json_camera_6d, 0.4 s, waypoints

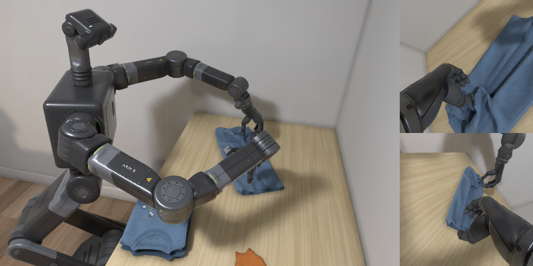R 169 144 1057, 1 84 55, -2 -55 84, 47, tips 15 16 124, 21 78 125, 4 78 125, -12 78 121, -28 80 109. L 217 6 1331, -19 81 56, -96 -27 5, 26, tips 15 -26 124, 21 -68 125, 4 -67 125, -12 -68 122, -28 -70 109. Base. Camera 791, -1 -84 -54
{"right": {"position": [0.169, 0.144, 1.057], "rotation": [-1.000, 0.020, -0.012, -0.020, -0.545, 0.838], "gripper": 0.047, "thumb": [0.015, 0.016, 0.124], "index": [0.021, 0.078, 0.125], "middle": [0.004, 0.078, 0.125], "ring": [-0.012, 0.078, 0.121], "little": [-0.028, 0.080, 0.109]}, "left": {"position": [0.217, 0.006, 1.331], "rotation": [-0.191, 0.526, -0.828, -0.962, -0.266, 0.053], "gripper": 0.026, "thumb": [0.015, -0.026, 0.124], "index": [0.021, -0.068, 0.125], "middle": [0.004, -0.067, 0.125], "ring": [-0.012, -0.068, 0.122], "little": [-0.028, -0.070, 0.109]}, "base": [0.000, 0.000, 0.000]}

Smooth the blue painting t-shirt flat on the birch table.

{"right": {"position": [0.169, 0.144, 1.057], "rotation": [-1.000, 0.020, -0.011, -0.020, -0.545, 0.838], "gripper": 0.047, "thumb": [0.015, 0.016, 0.124], "index": [0.021, 0.078, 0.125], "middle": [0.004, 0.078, 0.125], "ring": [-0.012, 0.078, 0.121], "little": [-0.028, 0.081, 0.109]}, "left": {"position": [0.187, -0.087, 1.352], "rotation": [-0.213, 0.524, -0.824, -0.977, -0.132, 0.169], "gripper": 0.026, "thumb": [0.015, -0.027, 0.124], "index": [0.021, -0.068, 0.125], "middle": [0.005, -0.068, 0.125], "ring": [-0.012, -0.067, 0.122], "little": [-0.027, -0.070, 0.109]}, "base": [0.000, 0.000, 0.000]}
